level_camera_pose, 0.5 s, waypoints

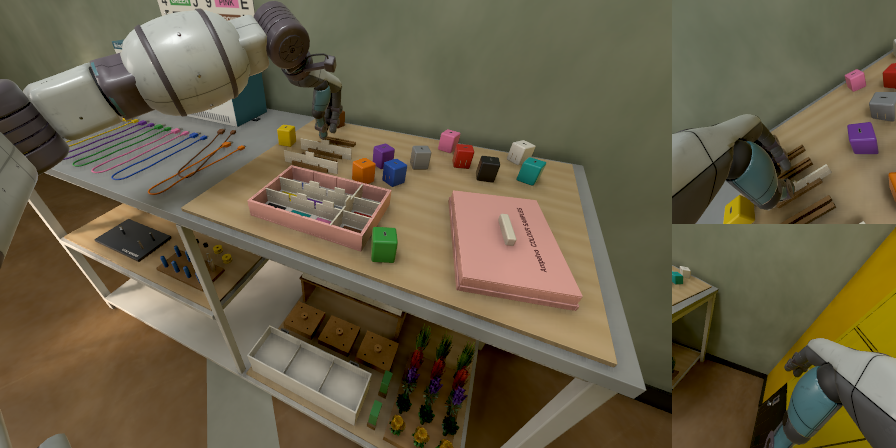R 704 131 -84, 0 100 0, 64 0 77, 119, tips 21 -14 152, 30 130 154, 6 130 155. L -23 298 750, 3 100 6, -44 6 -90, 16, tips 21 -40 153, 29 -76 155, 6 -76 154. Base. Head 40 39. Camera 379, 0 63 78, 100 0 0
R676533229500600500564500577119t500500500i500500500m500500500 L494575437503600506456506410016t500500500i500500500m500500500 B500500500 E500500

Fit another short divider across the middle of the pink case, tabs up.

L494582437503600506456506410007t500495500i500506500m500505500 E499500
